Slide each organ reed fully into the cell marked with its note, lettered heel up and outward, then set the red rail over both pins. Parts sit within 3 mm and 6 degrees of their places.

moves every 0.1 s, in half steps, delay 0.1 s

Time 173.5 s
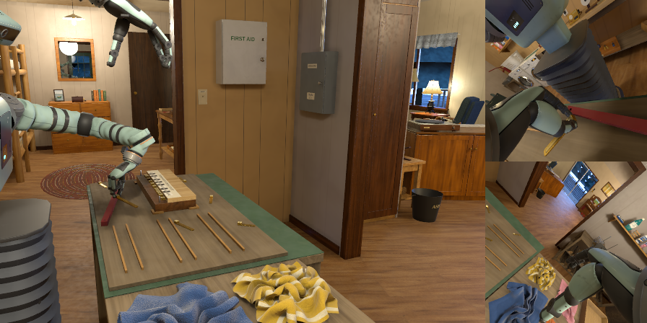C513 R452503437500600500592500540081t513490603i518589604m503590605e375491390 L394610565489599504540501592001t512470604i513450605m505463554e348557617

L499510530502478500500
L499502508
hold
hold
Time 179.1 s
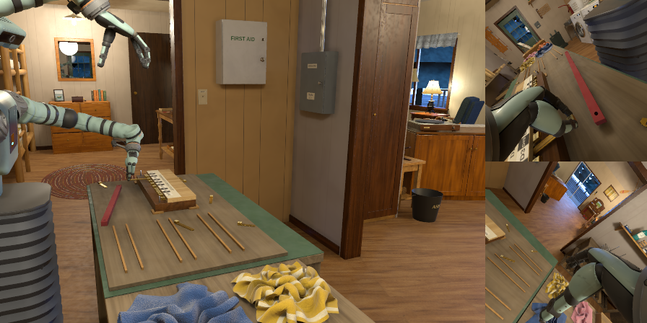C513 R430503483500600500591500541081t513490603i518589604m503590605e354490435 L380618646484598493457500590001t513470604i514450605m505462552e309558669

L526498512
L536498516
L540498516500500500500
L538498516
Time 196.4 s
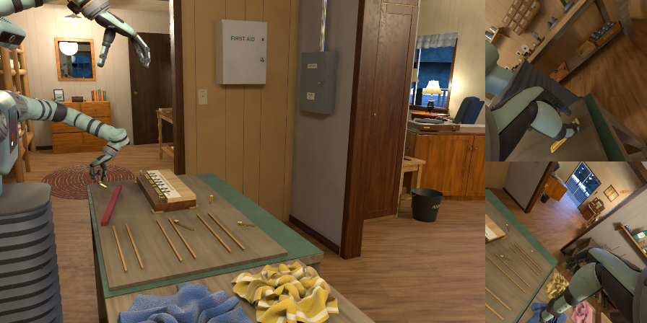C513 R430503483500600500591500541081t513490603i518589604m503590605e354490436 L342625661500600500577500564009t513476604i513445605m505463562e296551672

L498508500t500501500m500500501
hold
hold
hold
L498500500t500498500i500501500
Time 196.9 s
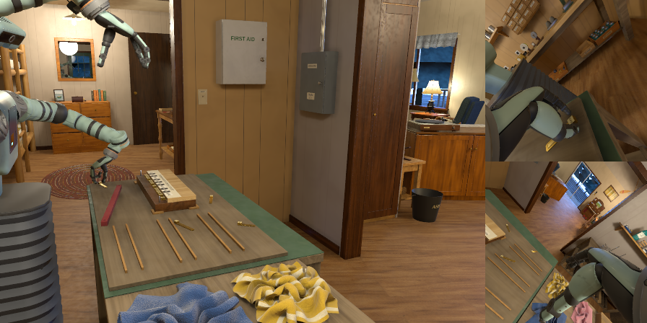C513 R430503483500600500591500541081t513490603i518589604m503590605e354490436 L342627661500600500577500564011t513477604i513444605m505463563e297553672

Lt500496500i500503500
L498500498
Lt500497500i500504500
Lt500497500i500504500
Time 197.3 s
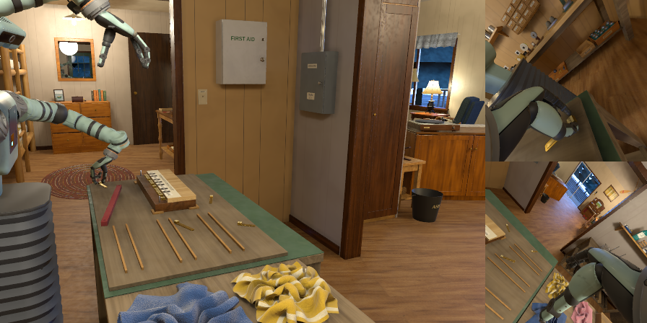C513 R430503483500600500591500541081t513490603i518589604m503590605e354490436 L342627661500600500577500564007t513474604i513446605m505463563e297553672

L500498500i500504500
Lt500497500i500505500
L500496500t499497500i500505500
L500484500i500506500
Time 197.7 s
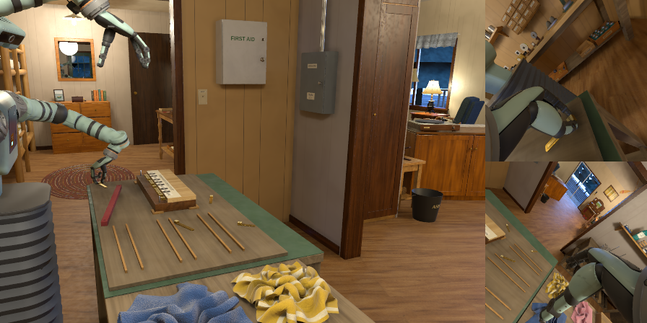C513 R430503483500600500591500541081t513490603i518589604m503590605e354490436 L342627661500600500577500564003t513471604i513448606m505463563e297553672

L498464500i500503499m500500499
L499434496500498500500t501495498i501506497m500500497
L503412492500496500500
L512402486500490500500t501492498i501507498
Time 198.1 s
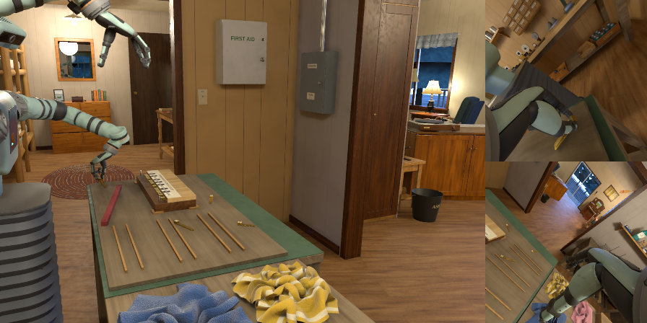C513 R430503483500600500591500541081t513490603i518589604m503590605e354490436 L343619661500600500576500565002t512471605i513450606m505463562e296548673

L526406476500480500500m500500497
L547430457500464502500
L566458437499448504500
L580478425500438502500t501493498m500500497
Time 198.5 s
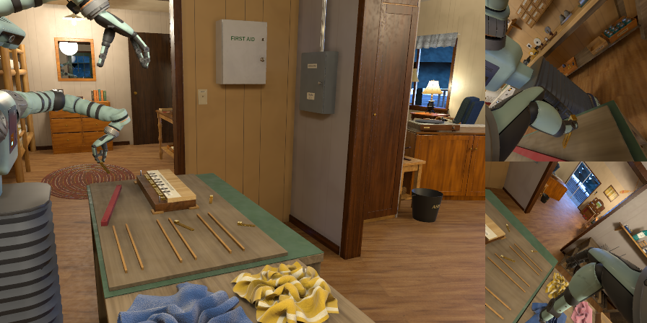C513 R430503483500600500591500541081t513490603i518589604m503590605e354490436 L349601656500600501565499576001t513471605i513450606m505463558e297539673

L587490418502432502500e544510493
L590496415500428502500e546512491
L590500415500428502500
L588504416500430502500
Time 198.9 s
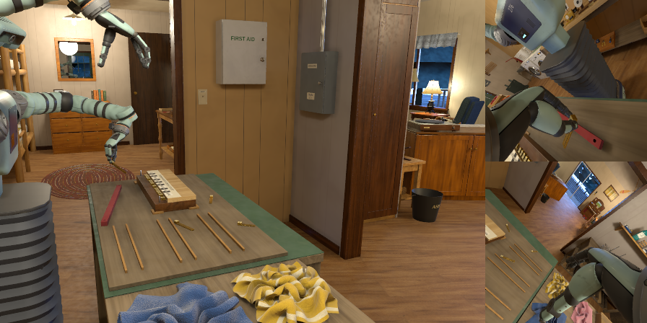C513 R430503483500600500591500541081t513490603i518589604m503590605e354490436 L368598638496600501520499598001t513471605i513450606m505463556e307541671

L585510420498432500500
L573530434498442498500
L555552448498456498500
L529568466498472498500
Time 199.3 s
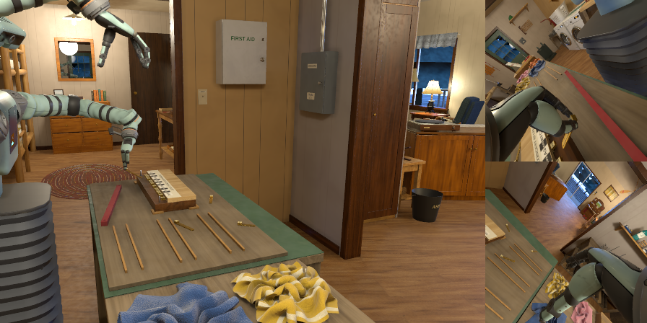C513 R430503483500600500591500541081t513490603i518589604m503590605e354490436 L386602622494600499472499596001t513471605i513450606m505463556e317545668

L509574483500486498500e514538488
L499558494
L494536497
L496516499
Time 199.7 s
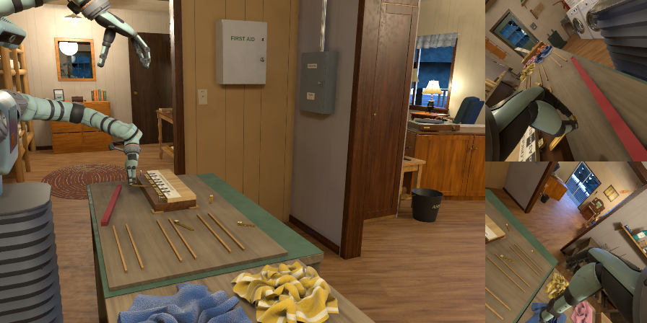C513 R430503483500600500591500541081t513490603i518589604m503590605e354490435 L390617617494600498460500592001t513471605i513450606m505463556e320554665

L498504500
hold
hold
L501496504
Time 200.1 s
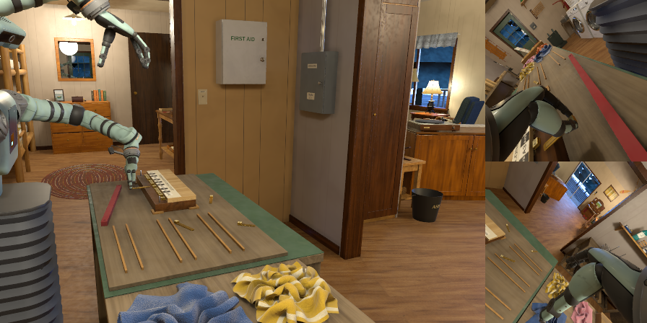C513 R430503483500600500591500541081t513490603i518589604m503590605e354490435 L390618617494600498460500592001t513471605i513450606m505463556e320554665

L507496507
L515496508
L519496509500498500500
L519498511
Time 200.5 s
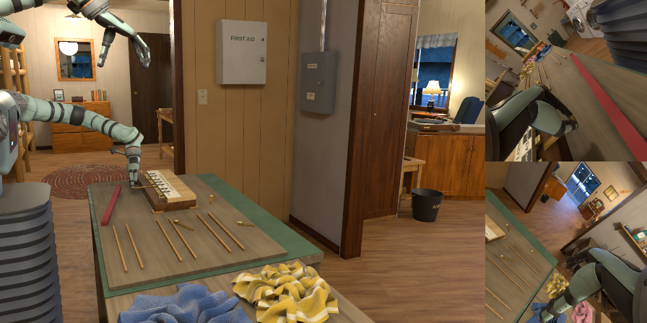C513 R430503483500600500591500541081t513490603i518589604m503590605e354490435 L392618618494600498460500592001t513471605i513450606m505463556e322554665

L517498509
hold
L500496502
L498496502
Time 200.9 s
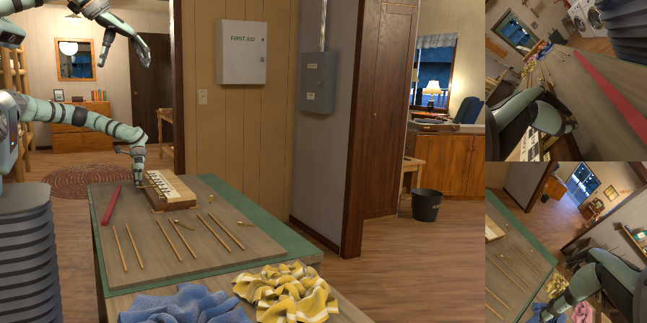C513 R430503483500600500591500541081t513490603i518589604m503590605e354490435 L395618620494600498459500591001t513471605i513450606m505463556e324555663

hold
L500498502
L513498506
L526498512
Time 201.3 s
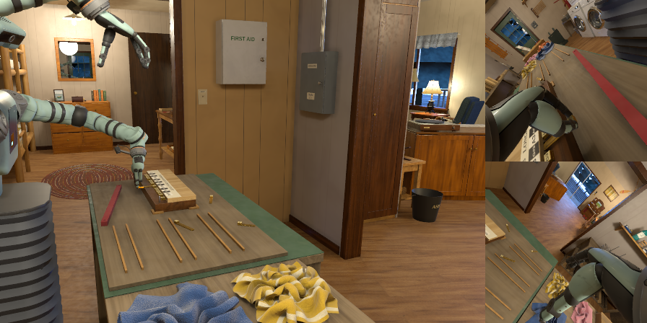C513 R430503483500600500591500541081t513490603i518589604m503590605e354490435 L396618620494600498459500591001t513471605i513450606m505463556e324555663

L536498516
L538498518
L528498514
L519496509
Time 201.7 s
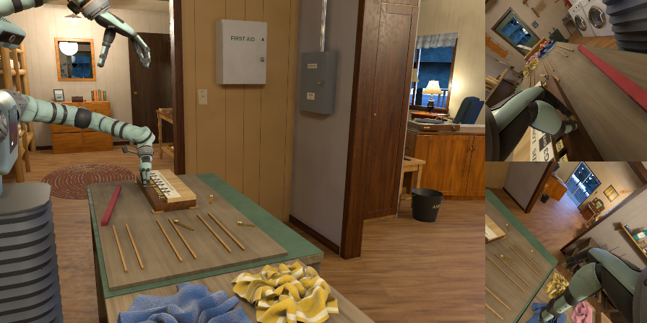C513 R430503483500600500591500541081t513490603i518589604m503590605e354490435 L404618624494600498459500591001t513471605i513450606m505463556e331557659

hold
hold
hold
L500498502t501496499i501503499
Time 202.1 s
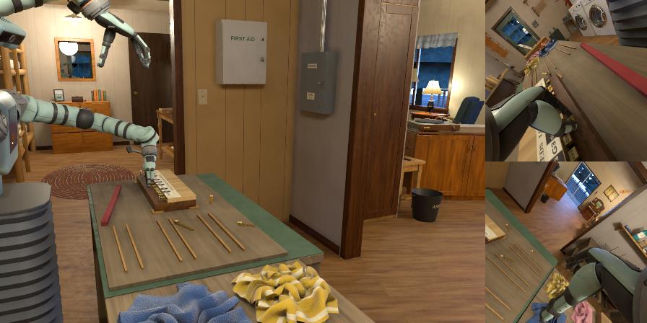C513 R430503483500600500591500541081t513490603i518589604m503590605e354490435 L406618624494600498459500591001t513471605i513450606m505463556e331557658

Lt501500500i500501500
Lt500501500i500499500
Lt500502500i500498500
Lt500502500i500498500
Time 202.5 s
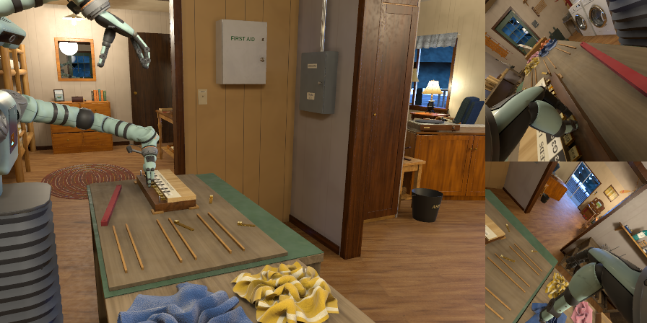C513 R430503483500600500591500541081t513490603i518589604m503590605e354490435 L406618625494600498459500591003t513472605i513449606m505463556e332557658

Lt500503500i500497500
L490496497t499507500i499493500m500500502
L483496489t500506500
L483496481
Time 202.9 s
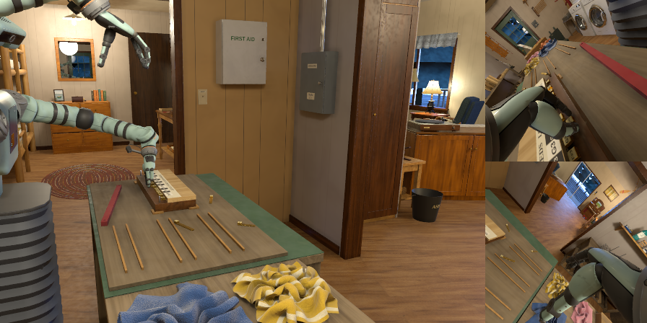C513 R430503483500600500591500541081t513490603i518589604m503590605e354490435 L405618624494600498459500591012t513478605i513443606m505463557e330557659

L489496476i500499500m500500502
L501496480
L512496486m500500502
L521498497m500500502e522498485
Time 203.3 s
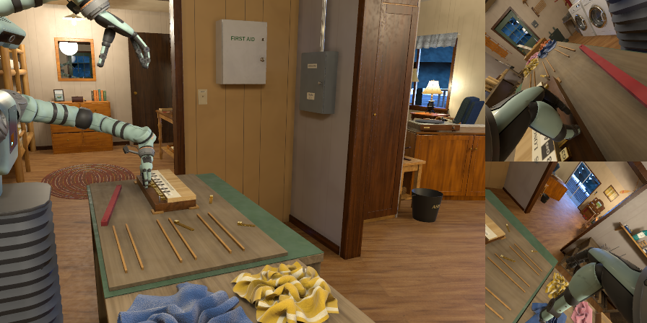C513 R430503483500600500591500541081t513490603i518589604m503590605e354490435 L404618620494600498459500591014t513479605i513442606m505463558e331557659

L523498506
L517498509m500500502
L509496505m500500502
hold
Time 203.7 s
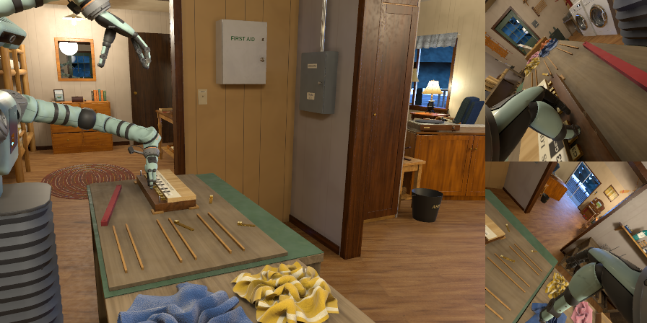C513 R431503483500600500591500541081t513490603i518589604m503590605e354491436 L409618621494600498459500591014t513479605i513442606m505463560e335557656

L498494500
L496486499m500500501
L498476500
L512462500
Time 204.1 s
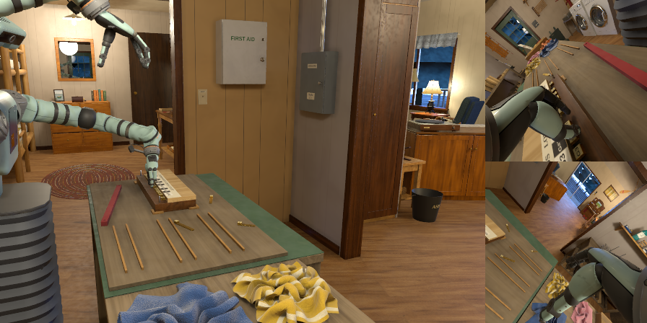C513 R430503483500600500591500541081t513490603i518589604m503590605e354491435 L409616620494600498459500591014t513479605i513442606m505463562e335556656

L530450501
L543452498
L545464495
L529480496
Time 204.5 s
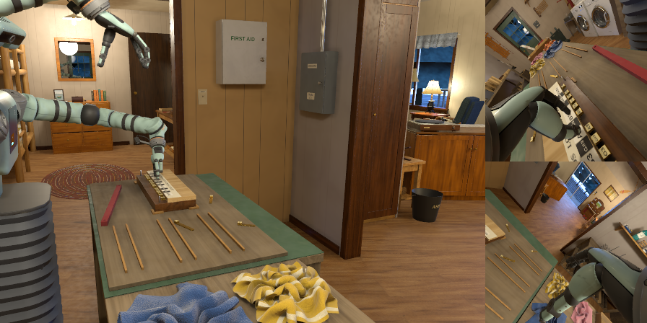C513 R430503483500600500591500541081t513490603i518589604m503590605e354490435 L417607620494600498459500591014t513479605i513442606m505463562e340552653

hold
hold
hold
hold
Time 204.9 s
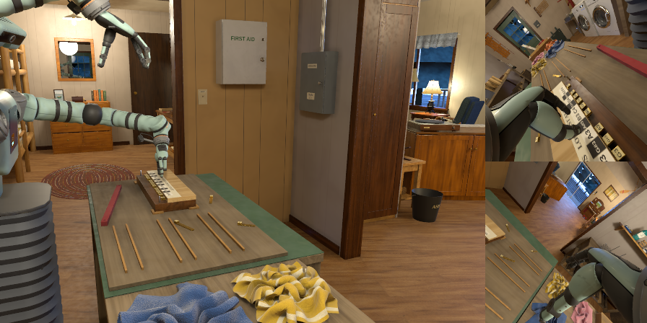C513 R430503483500600500591500541081t513490603i518589604m503590605e354491435 L419606620494600498459500591014t513479605i513442606m505463562e343552650

hold
B500498500
B500491500
B500482500
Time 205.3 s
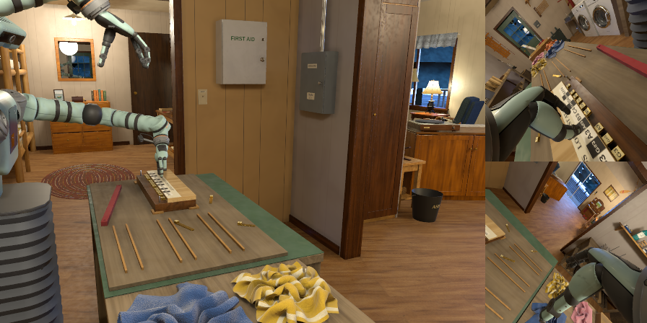C513 R431503482500600500591500541081t513490603i518589604m503590605e355491434 L420606619494600498459500591014t513479605i513442606m505463562e344552649

B500472500
B500462500
B501454500
B501448500
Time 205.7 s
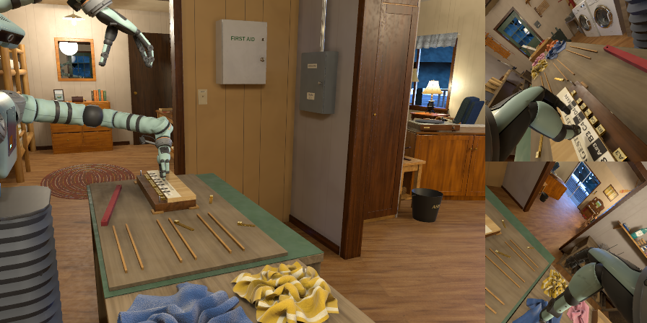C513 R436503470500600500591500541081t513490603i518589604m503590605e359491424 L425606607494600498459500591014t513479605i513442606m505463562e348552639

B501442499
B501437499
B501434500
B500432500
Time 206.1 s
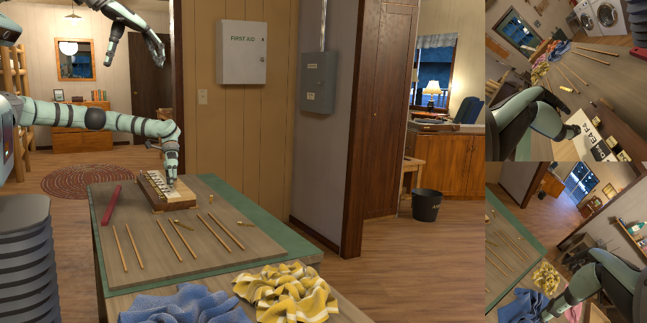C513 R447503446500600500591500540081t513490603i518589604m503590605e370490402 L436606583494600498459500591014t513479605i513442606m505463562e359552616

B500432500
B501434499
B501437499
B501440500
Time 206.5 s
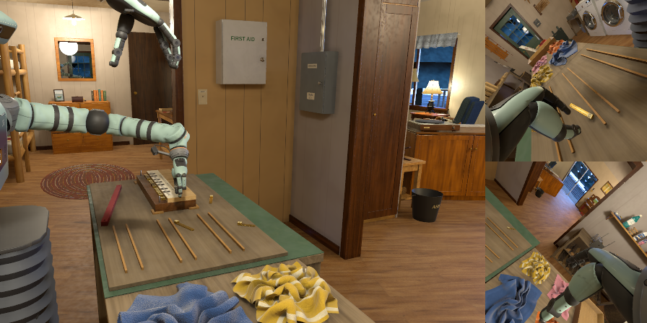C513 R459503418500600500592500540081t513490603i518589604m503590605e382491375 L449606555494600498459499591014t513479605i513442606m505463562e371552589

B501446500
B500453500
B500460500
B500469500
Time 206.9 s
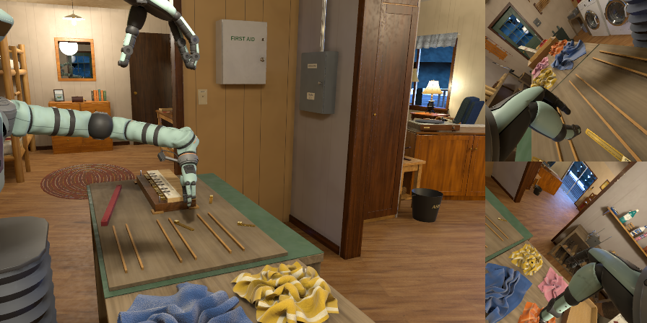C513 R469503397499600500591500540081t513490603i518589604m503590605e392490353 L459606535494600498459499591014t513479605i513442606m505463562e381552568

B500479500
B500488500
hold
hold
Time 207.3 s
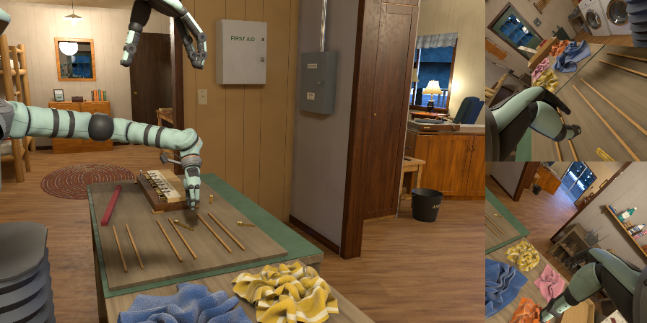C513 R472503390499600500591500540081t513490603i518589604m503590605e396490344 L462606527494600498459499591014t513479605i513442606m505463562e385552558

hold
hold
hold
hold
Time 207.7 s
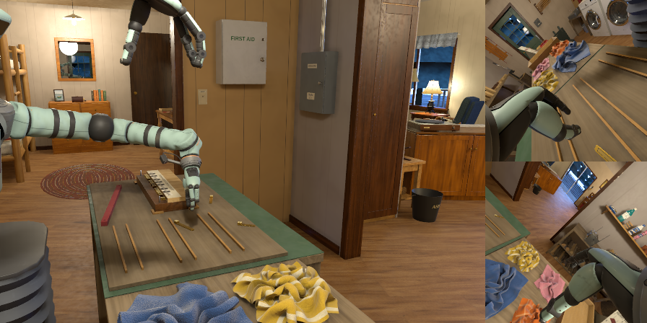C513 R472503391500600500591500540081t513490603i518589604m503590605e396491343 L461606528494600498459500591014t513479605i513442606m505463562e385552558

hold
hold
hold
R495498503 L496496501
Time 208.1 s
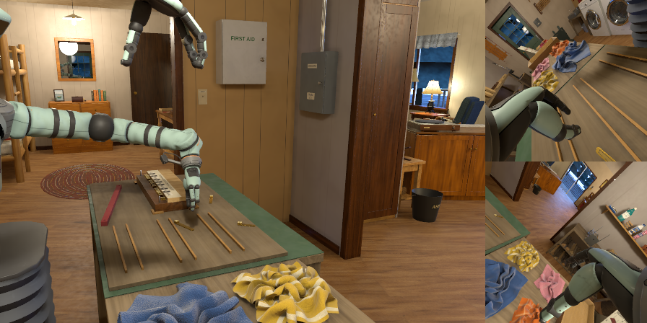C513 R472503390500600500591500540081t513490603i518589604m503590605e396491343 L462606528494600498459500591014t513479605i513442606m505463562e386552558

R496502499
R498508500e506512501 L498496500e502506502
R498514500e508520503 L498496500e503510507
R498518500e508526503 Le502510510
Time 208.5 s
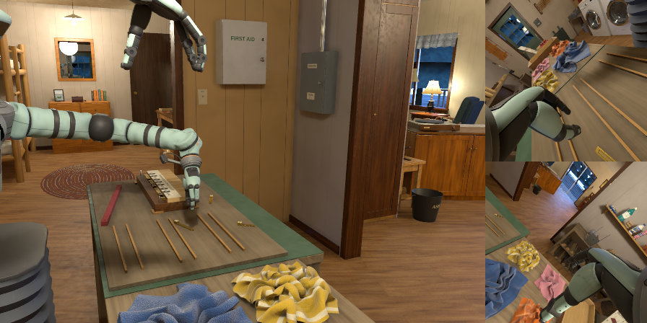C513 R472506390499600500591500540081t513490603i518589604m503590605e397493343 L461606528494600498459499591014t513479605i513442606m505463562e386553559

R498520502e506528503 L498492502e502510512
R498526502e508532501 Le502514512
R496530501e508538501 Le502516514
R496532501e510542502 Le504518515
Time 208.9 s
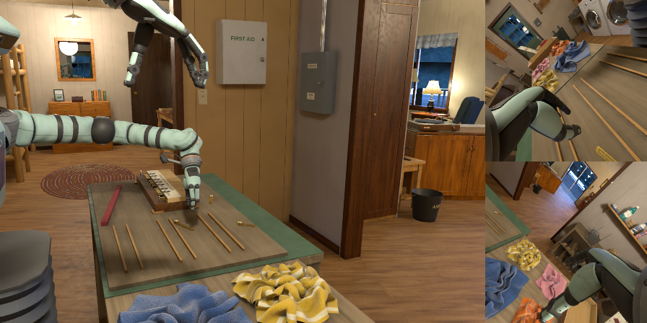C513 R473511391500600500591500540081t513490603i518589604m503590605e397498343 L462606528494600498459500591014t513479605i513442606m505463562e385554561

R496536499500500502500e510544503 Le504520517
R498538500e508546503 Le504520517
R498540502e508548503 Le506522515
R496538501e506548503 Le506522515
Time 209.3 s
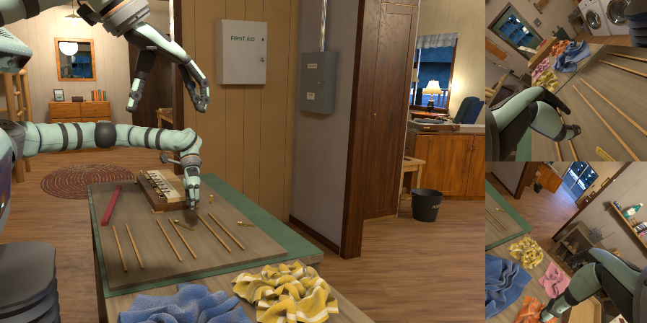C513 R473522391499600500591501540081t513490603i518589604m503590605e399511343 L462606528494600498459499591014t513479605i513442606m505463562e386560566

R494538499e504548503 Le506524515
R494538499e503546505 Le506524513
R496536499e503544507 Le508524513
R496534499e505544509 Le508524513
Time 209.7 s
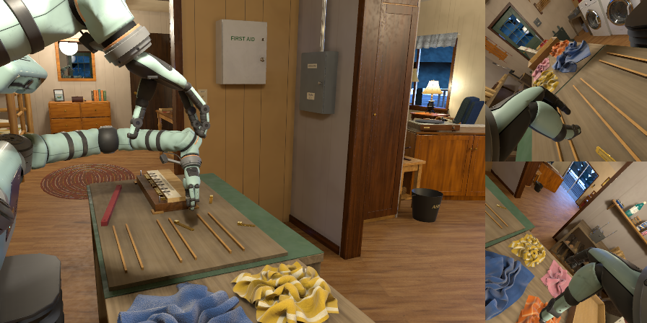C513 R473531391499600500591501540081t513490603i518589604m503590605e399522344 L461606528495600498459499591014t513479605i513442606m505463562e387565570

R496532501e503542509 Le508524511
R496530501e503536509 Le509522509
R494524499e501530506 L498498500e507520507
R492520497e501526504 Le507518505
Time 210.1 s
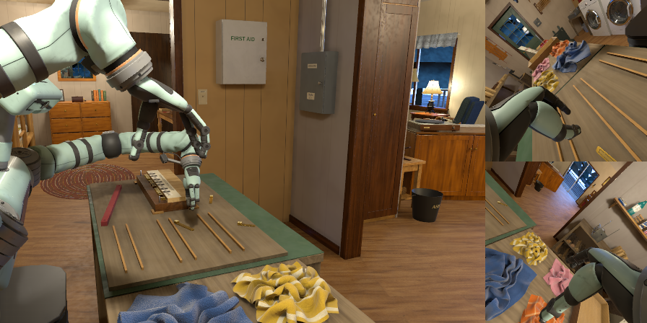C513 R473538391499600500591501540081t513490603i518589604m503590605e399530345 L462606528494600498459500591014t513479605i513442606m505463562e388569573

R494514499e501520504 L496498499e508514503
R496510499500500498500e501514504 L496500501e506512503
R496504499e501510504 L498500502e506510501
R494500501
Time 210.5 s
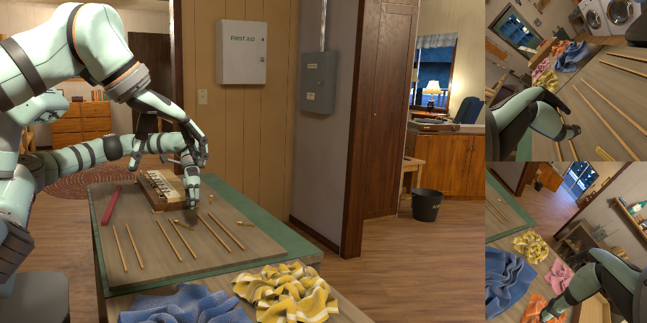C513 R472541390500600500591500540081t513490603i518589604m503590605e398534346 L461606528495600498459500591014t513479605i513442606m505463562e388571574

hold
hold
hold
hold
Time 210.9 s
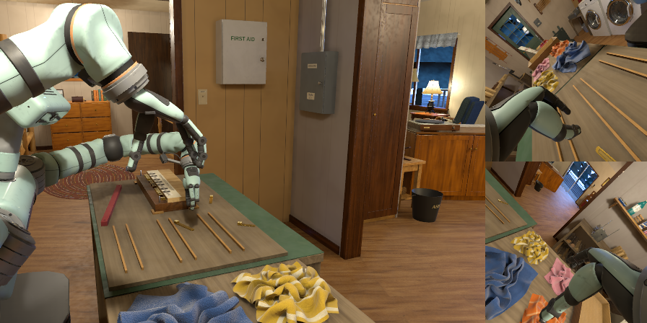C513 R472540391500600500591500540081t513490603i518589604m503590605e398534346 L461606528494600498459500591014t513479605i513442606m505463562e388571574

L501500531500488498500
R498498500 L504498565503476494500
L504496594505466493500
L505494612505460491500
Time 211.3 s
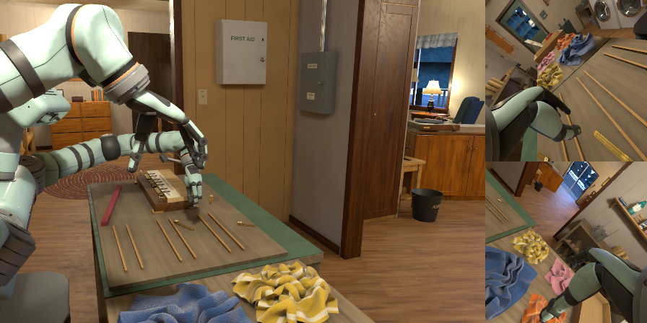C513 R472541390500600500591500540081t513490603i518589604m503590605e398534346 L463606537497600499448500586014t513479605i513442606m505463562e385571576

L508494623507456491500
L508492623507454491500
L510494623509454493500e476490509
L510496623511454494500e481492505
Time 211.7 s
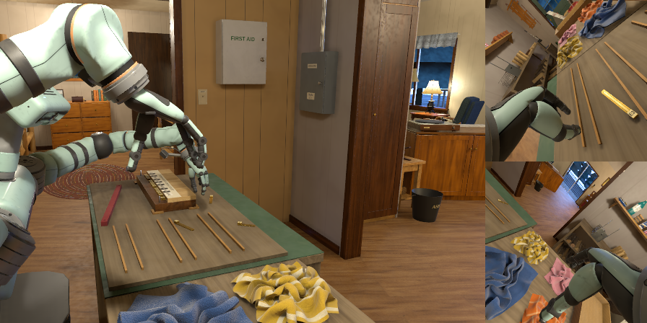C513 R472541391500600500591500540081t513490603i518589604m503590605e398534346 L465605567503600504420500560014t513479605i513442606m505463562e374570581

L510498623511454494500e491496503
L510506621511454494500e502502500
L510516617511456496500e511506496
L509530613513458496500
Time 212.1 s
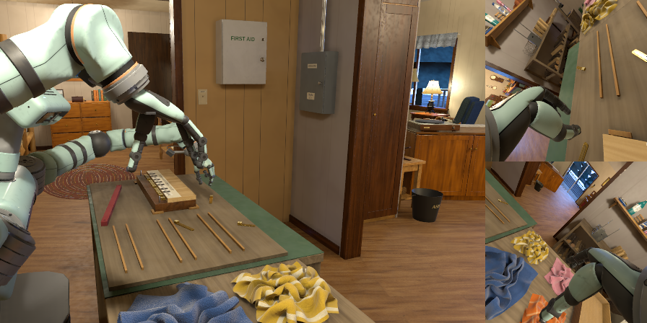C513 R472541391500600500591500540081t513490603i518589604m503590605e398534346 L467606591504599512406500534014t513479605i513442606m505463562e373569581

L510548607512458498500
L509558601510462498500
L510552582510468498500
L507540562508476499500
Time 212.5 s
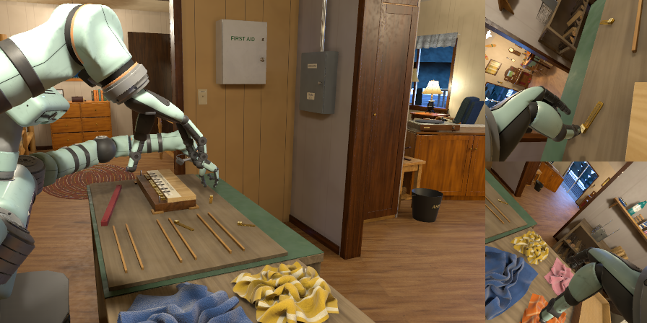C513 R472541391500600500591500540081t513490603i518589604m503590605e398534345 L469616614501598519400500505014t513479605i513442606m505463562e378574580

L501520533506486501500
hold
L498498498
hold
